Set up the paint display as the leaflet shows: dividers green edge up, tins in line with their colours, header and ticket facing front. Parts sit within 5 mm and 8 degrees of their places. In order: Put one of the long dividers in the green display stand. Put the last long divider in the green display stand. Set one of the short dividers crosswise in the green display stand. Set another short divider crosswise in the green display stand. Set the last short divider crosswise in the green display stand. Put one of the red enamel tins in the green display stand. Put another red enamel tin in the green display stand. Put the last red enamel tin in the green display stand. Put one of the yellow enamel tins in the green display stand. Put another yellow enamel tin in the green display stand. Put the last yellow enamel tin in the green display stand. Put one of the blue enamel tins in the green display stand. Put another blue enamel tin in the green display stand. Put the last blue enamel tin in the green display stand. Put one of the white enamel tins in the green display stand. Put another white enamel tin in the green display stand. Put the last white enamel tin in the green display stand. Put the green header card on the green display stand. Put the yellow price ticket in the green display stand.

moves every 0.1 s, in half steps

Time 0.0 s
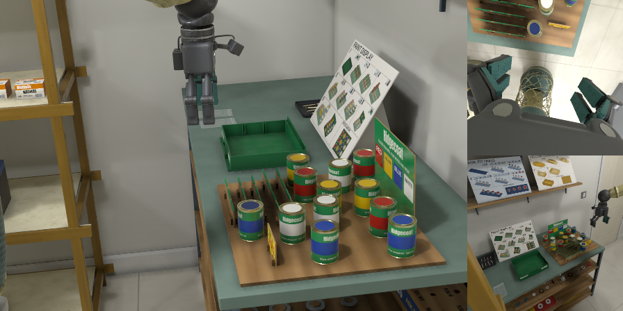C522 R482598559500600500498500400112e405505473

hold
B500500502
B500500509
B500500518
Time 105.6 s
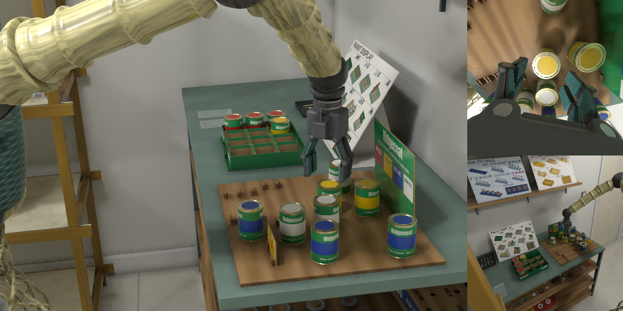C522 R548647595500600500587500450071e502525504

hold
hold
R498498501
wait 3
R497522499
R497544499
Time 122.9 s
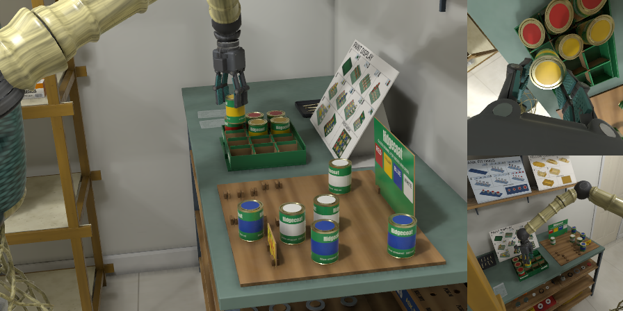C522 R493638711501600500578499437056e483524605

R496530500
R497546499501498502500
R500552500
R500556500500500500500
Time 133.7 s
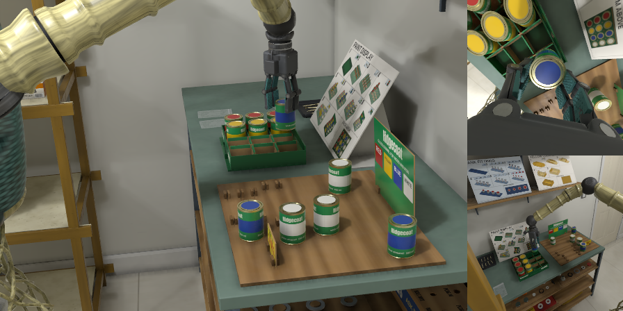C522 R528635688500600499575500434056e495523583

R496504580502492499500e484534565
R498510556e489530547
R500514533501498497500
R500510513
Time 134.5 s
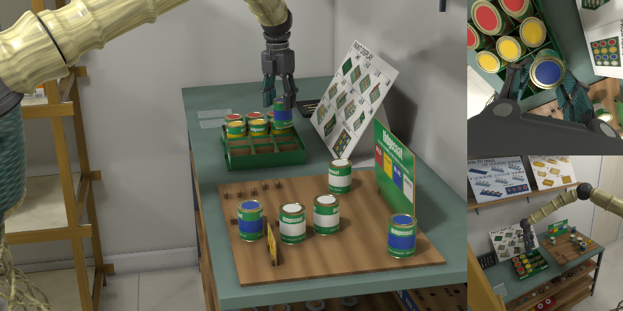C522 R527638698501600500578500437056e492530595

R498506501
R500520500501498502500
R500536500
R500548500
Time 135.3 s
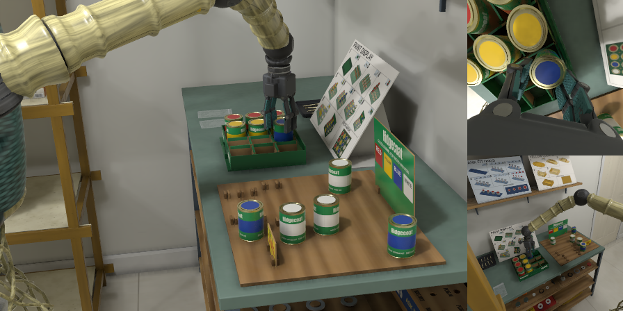C522 R527655699500600500578500437056e494540598

R497534499
R497514499
hold
hold
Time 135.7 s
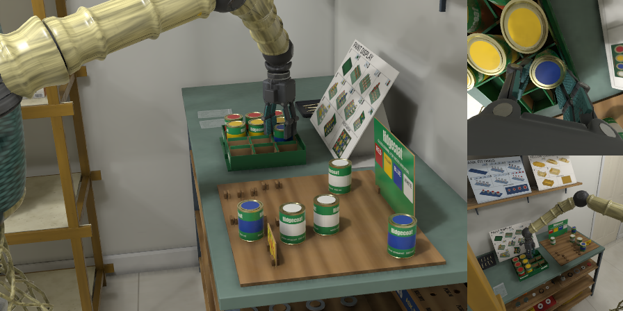C522 R527658699500600501578500437056e494542599

hold
R500502500500500500515
hold
hold
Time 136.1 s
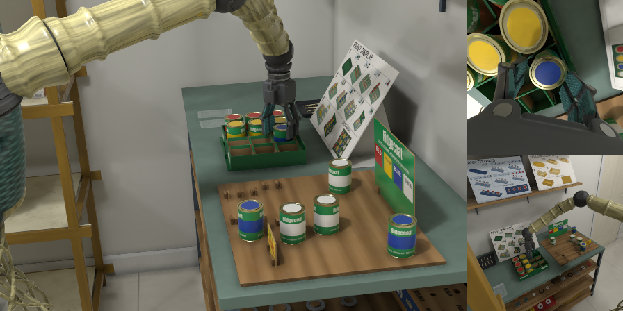C522 R527659699500600501578500438071e494543599

hold
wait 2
R498478501
R498456496500502500500
R493442472500506500500
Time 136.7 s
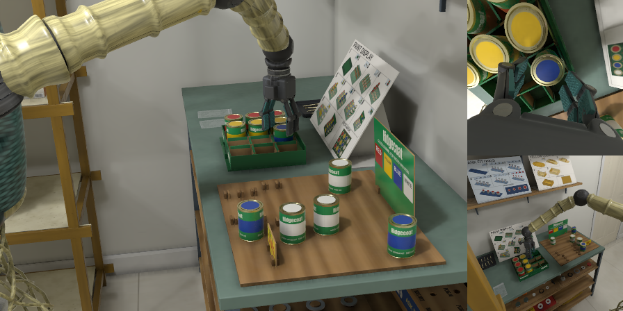C522 R527654698500600501578500437071e494539598

R487444444498510501500
R481460418500514500500e512434428
R477484400500518500500e514440418
R475498390498520501500e512444417
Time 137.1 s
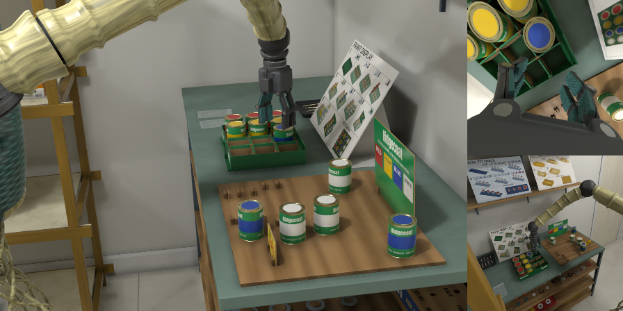C522 R524646685501600501572500431071e496525584

R474498388499520503500
R474498388499520503500
R474500388498520501500
R474500388498520501500e495454425
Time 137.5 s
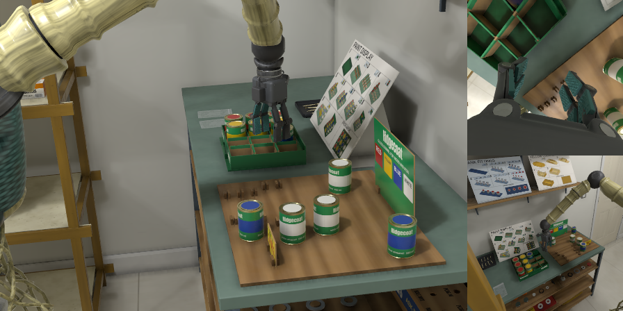C522 R518646659500600501560501420071e496513567

R475500390498520501500e496460422
R475500390498520501500
R474498388498520501500
R472498389498520501500e486462427
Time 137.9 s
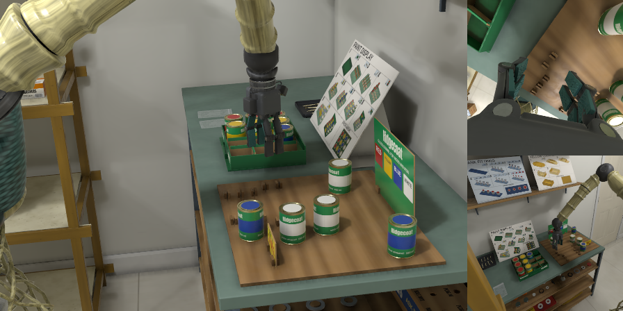C522 R513646635500600501547501412071e494504551

R475498390498520501500
R475500390498520501500
R475500390498520501500e481466432
R476500392498520501500
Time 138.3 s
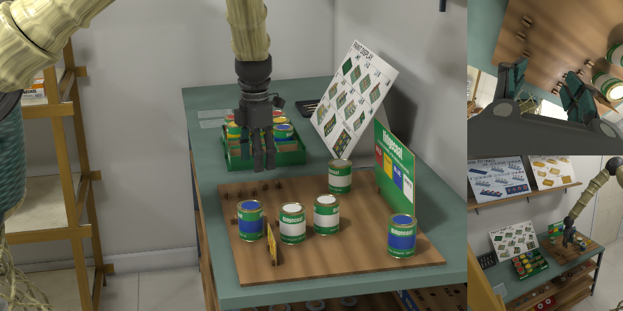C522 R508646612500600501534501406071e491496536

R475500390498520501500
R474500393498520501500e473470433
R475498397498518501500e471474434
R479498408498516501500e474478446
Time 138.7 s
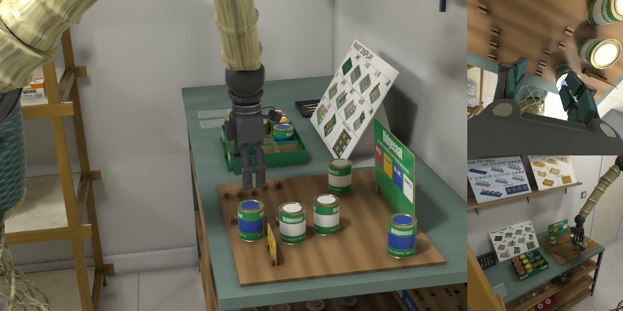C522 R503646589500600501520501402071e485490521

R483500422498514501500e478480457
R486504442497512499500e485486472
R491506462497508499500e491492485
R497504479e496496495
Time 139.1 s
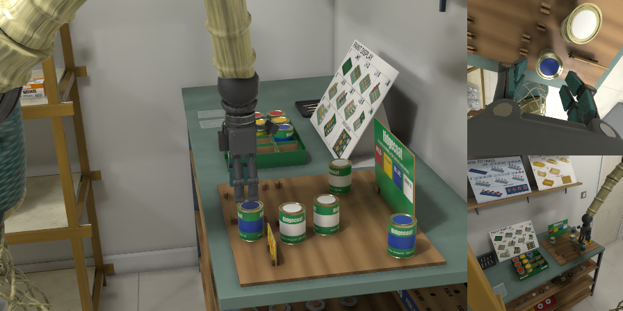C522 R500647575500600501511501401071e481487514

Re498498501
R500500500500500500500
hold
R498502501
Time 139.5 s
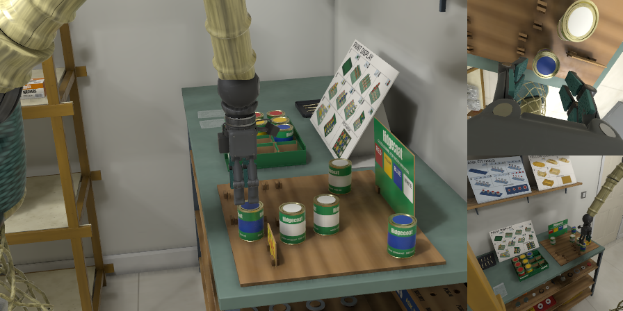C522 R500647574500600501511501401071e481487513

R496522502
R497542504
R499550503
R499544503
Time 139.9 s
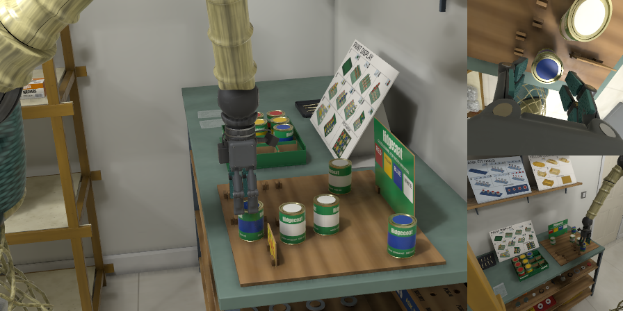C522 R500655575500600501511501401071e485490521

R498524501499500498500e514510529
Re505504511
R498498501500500500500
hold
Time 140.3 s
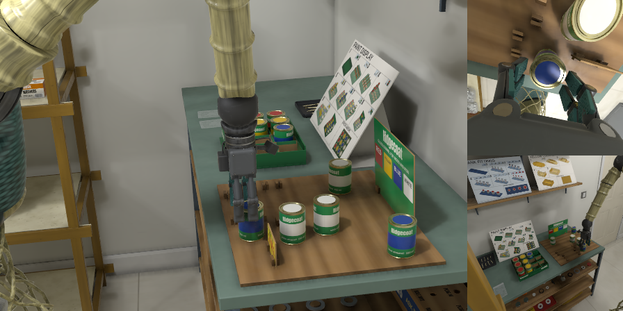C522 R499658575500600500511500401071e487492524

hold
R500500500500500500472
hold
hold
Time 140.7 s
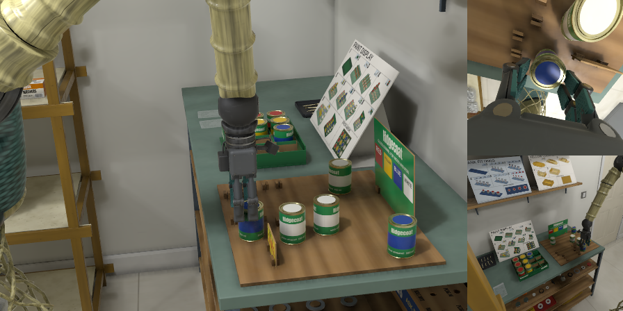C522 R499658575500600500511500401056e487492524

hold
hold
hold
R500478500
R499456503
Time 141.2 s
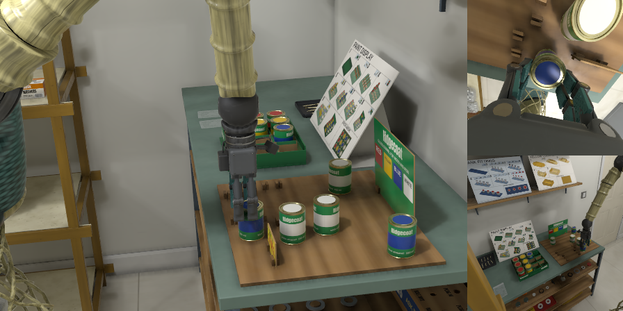C522 R500657575500600500511500401056e486491523

R499430503
R499414512500498500500e459466437
R503416539500492500500e469476457
R506432568500488500500e486488493
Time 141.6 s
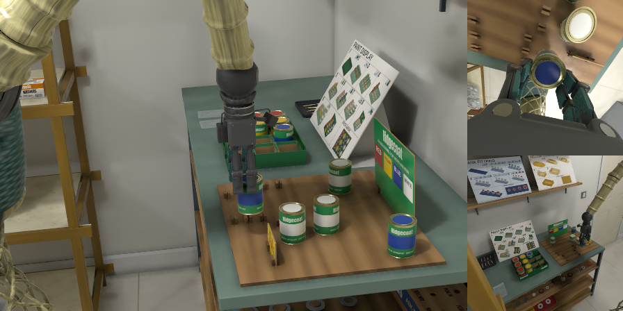C522 R500640578500600501513501401056e479484512

R510458592500484500500e506502532
R512478605500482500500e522512556
R510492606500480500500e528518569
R510498606502480499500e527522571
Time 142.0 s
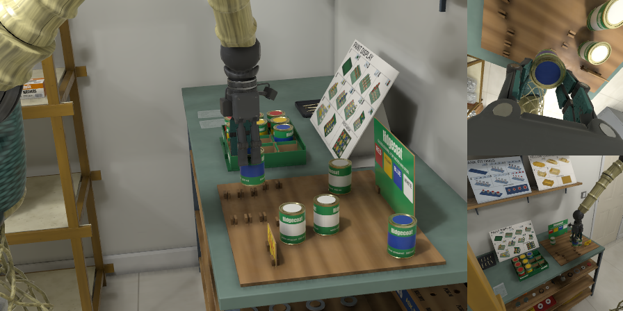C522 R502634599500600499526499403056e482486523

R508500607502480499500e525524572
R509498608502480499500e522526576
R512498609502480499500e522526574
R511500608502480499500e519530573
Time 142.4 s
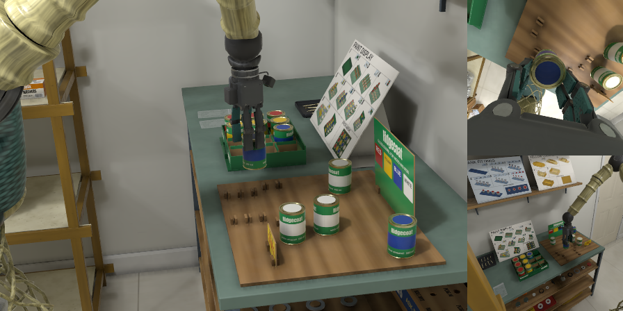C522 R504634622500600500540500408056e487491539

R510500606502480499500e517530574
R511500608502480499500e514532573
R511498608502480499500e513534574
R511500608502480499500e511536574
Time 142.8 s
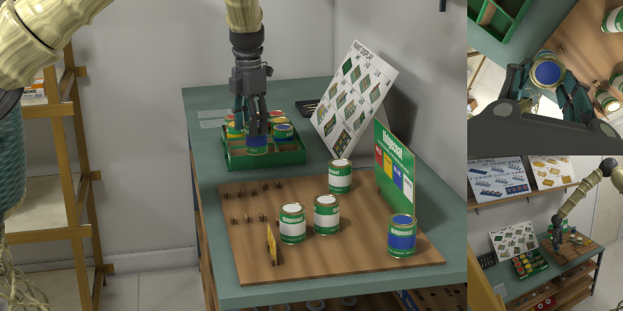C522 R506635645500600500553500415056e490498555

R511498608502480499500e508536574
R510500606502482499500e505538575
R511500608502480499500e502542574
R511498608502480499500e500544575
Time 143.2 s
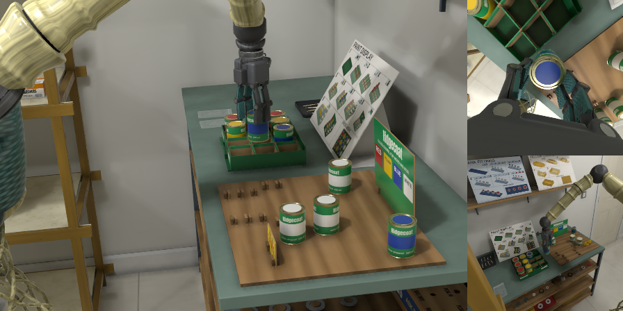C522 R508635668500600500565500424056e491507572

R512500605501482497500e497544574
R511502599501482497500
R508504587502484499500
R507506572502486499500
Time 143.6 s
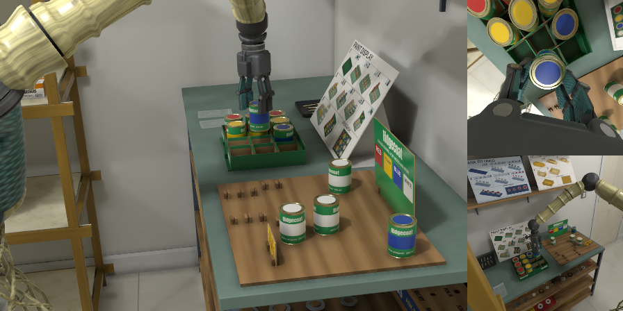C522 R510635689500600500574500433056e490517587

R507510552502490499500
R503512534501494497500
R501508515
R500500504
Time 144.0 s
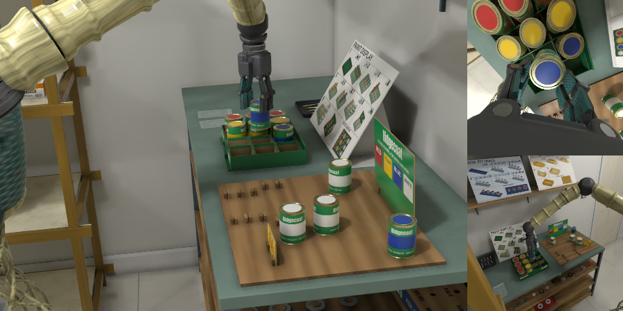C522 R511638697501600500578499437056e489521594

hold
hold
hold
hold
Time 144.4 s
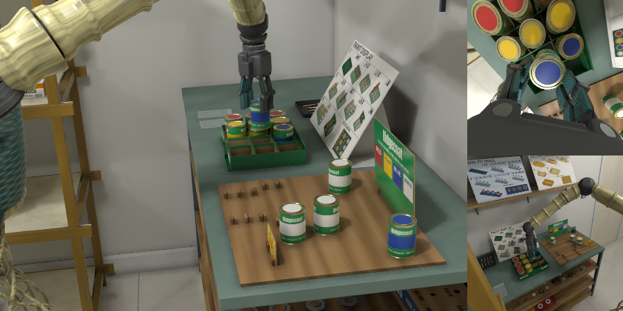C522 R511638697501600500578499437056e489521594

R500512500500498500500
R500528500e510522502
R500544500
R499552498
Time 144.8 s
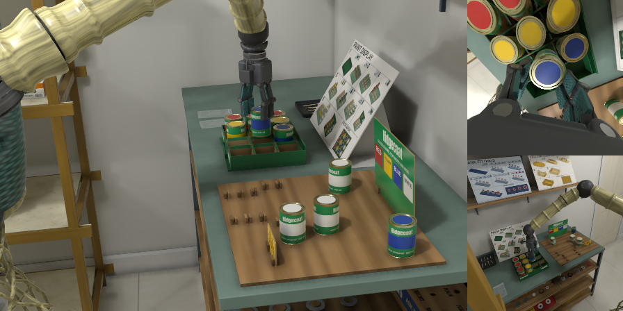C522 R511645697500600500578500438056e490525595

R499556498
R497556499
R500550500
R500544500
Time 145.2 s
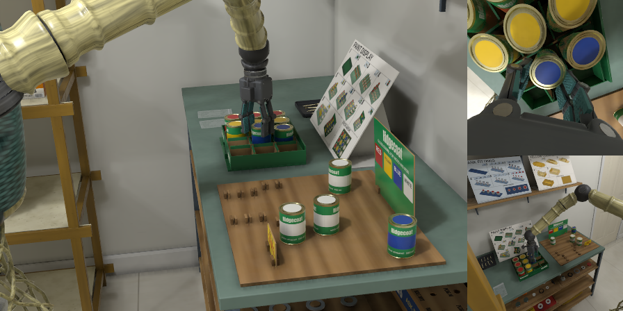C522 R511657697500600500578500438056e491532599

R498524501
hold
R497500499
hold
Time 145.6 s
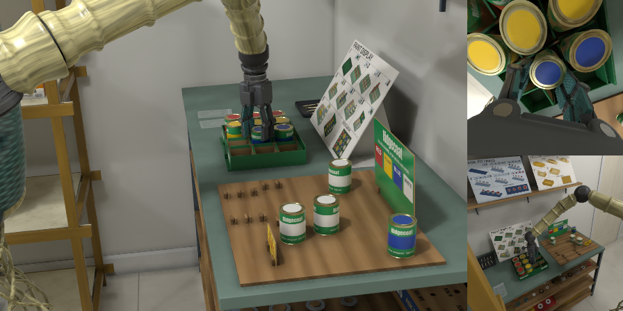C522 R511658697501600500578500438056e491533599

R500502500501500502515
Re505508496
R500502500500500500500
R500500500
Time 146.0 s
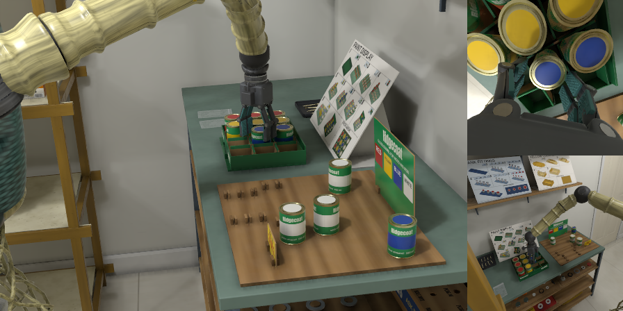C522 R511659697500600500578500438071e491534599

hold
hold
hold
hold
R500478500
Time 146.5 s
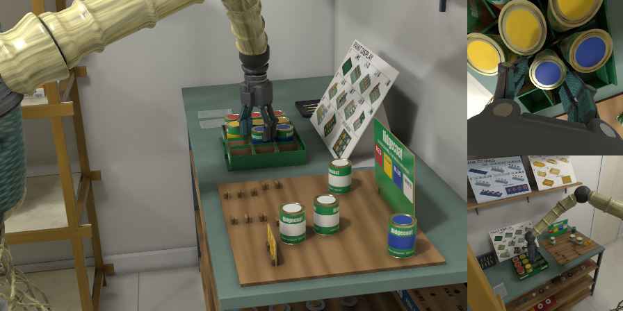C522 R511659697500600500578500438071e491534599

R501454497
R506430484500504500500e502458471
R514424465500506500500e506450453
R529438435500512500500e513448434
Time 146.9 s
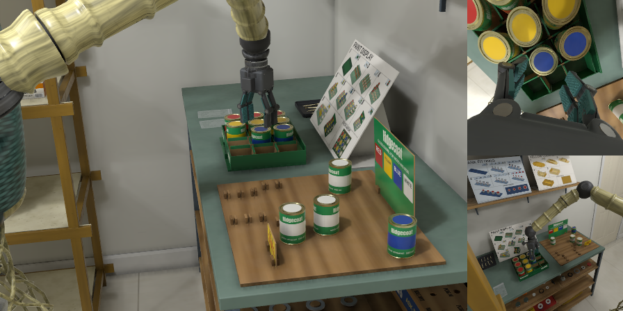C522 R513646693501600500577500436071e491525593

R538462411500516500500e517456423
R543482400500518500500e521466417
R545492395498520501500e521474417
R544498397499520503500e518480421
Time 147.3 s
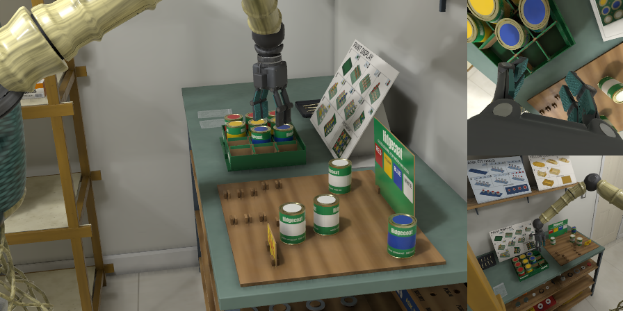C522 R522641673501600501568500426071e496517575

R544500397498518501500e515482420
R543500395500518500500e513484421
R543500395500520500500e511486420
R544500397498520501500e507488421
